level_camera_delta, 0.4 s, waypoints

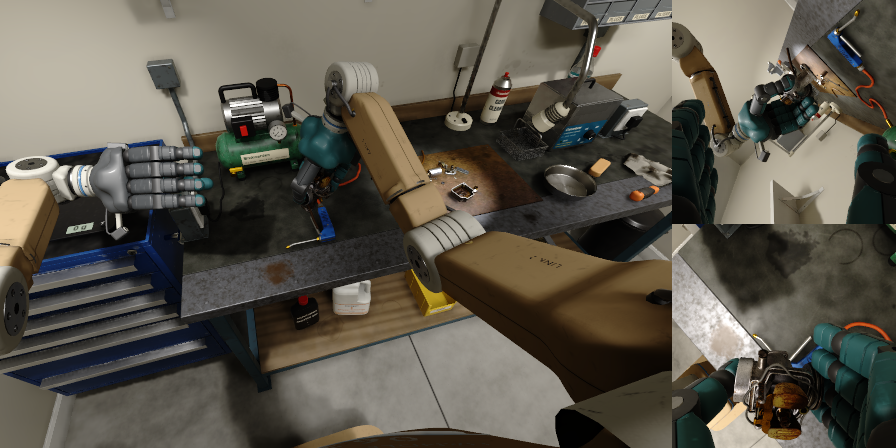R -58 509 560, -32 94 7, 45 9 89, 65, tips 0 -50 179, 43 41 184, 14 41 184, -14 41 184, -43 41 184. L -289 438 489, 96 18 22, -28 69 66, 156, tips 0 95 181, 43 -92 184, 14 -92 184, -14 -92 184, -43 -92 184. Camera 698, 0 76 65, 100 0 0

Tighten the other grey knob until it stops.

R540507510490552500485t500519498i500489498m500488498r500488498l500489498 L499498501500500500500t500501500i500499500m500499500r500499500l500499500
